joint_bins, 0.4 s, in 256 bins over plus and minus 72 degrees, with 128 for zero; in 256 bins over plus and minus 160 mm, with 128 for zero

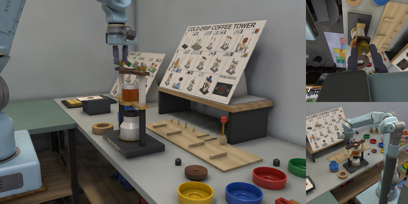R joints 42 20 63 108 -41 75 -102, 475 52 1084, 0 0 -100, 95 32 0, 28. Torso joints 501. Camera 115 -840 1146, 48 85 -21, 87 -49 0

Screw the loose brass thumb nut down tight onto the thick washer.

115 124 112 127 136 126 204 68 129
